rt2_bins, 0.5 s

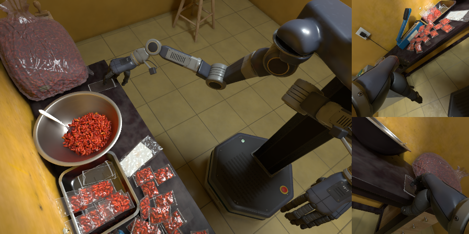R 530 -619 742, 43 -8 -90, 89 -15 44, 48, tips 15 4 125, 15 89 126, 6 43 74, -10 40 66, -21 39 60. L 305 135 928, 0 0 -100, -100 0 0, 96, tips 15 12 123, 21 -106 124, 4 -106 125, -13 -107 122, -28 -104 102. Camera 680 16 1520, -32 -39 -86, -84 54 7

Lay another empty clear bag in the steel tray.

0 128 128 123 128 128 128 130 128 128 128 128 127 128 128 128 128 128 128 128 128 128 128 128 128 128 128 128 128 0 128 128 128 128 128 128 128 128 128 128 128 128 128 128 128
